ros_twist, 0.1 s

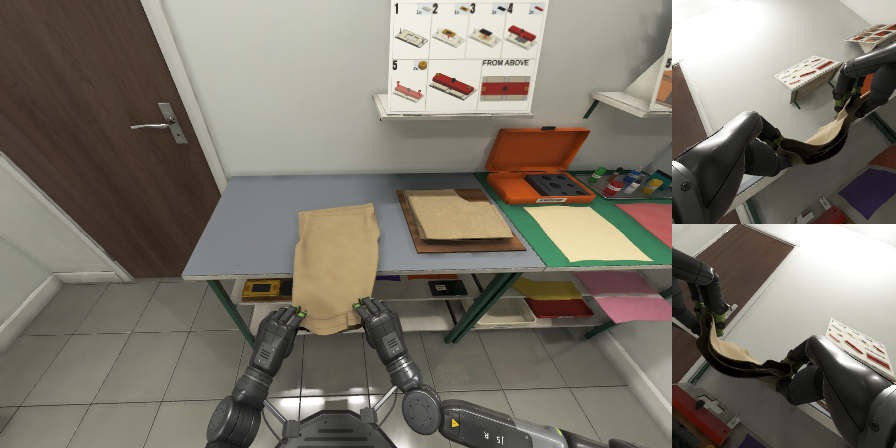R 373 -58 17, 80 38 -46, 42 20 89, 1, tips 16 39 123, 21 55 126, 4 56 125, -12 51 122, -28 52 109. L 354 85 19, 82 -34 -47, -43 19 -88, 2, tips 14 -37 126, 20 -54 126, 4 -55 128, -13 -47 122, -28 -49 110. Base. Head 0 41. Camera 94 -1 585, 72 0 -70, 0 -100 0

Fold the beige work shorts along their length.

right_twist: {linear: {x: 0.007, y: 0.000, z: -0.004}, angular: {x: 0.00, y: 0.00, z: 0.00}}
right_gripper: {position: 0.000}
right_thumb: {thumb_x: 0.002, thumb_y: 0.014, thumb_z: 0.003}
right_index: {index_x: 0.000, index_y: 0.000, index_z: 0.000}
right_middle: {middle_x: 0.000, middle_y: 0.000, middle_z: 0.000}
right_ring: {ring_x: 0.000, ring_y: 0.000, ring_z: 0.000}
right_little: {little_x: 0.000, little_y: -0.010, little_z: 0.000}
left_twist: {linear: {x: 0.008, y: 0.000, z: -0.003}, angular: {x: 0.00, y: 0.00, z: 0.00}}
left_gripper: {position: 0.000}
left_thumb: {thumb_x: 0.000, thumb_y: 0.000, thumb_z: 0.000}
left_index: {index_x: 0.000, index_y: 0.000, index_z: 0.000}
left_middle: {middle_x: 0.000, middle_y: 0.000, middle_z: 0.000}
left_ring: {ring_x: 0.000, ring_y: 0.000, ring_z: 0.000}
left_little: {little_x: 0.000, little_y: 0.000, little_z: 0.000}
cmd_vel: {linear: {x: 0.009, y: 0.000}, angular: {z: 0.00}}
head: {pan: 0.00, tilt: 0.00}
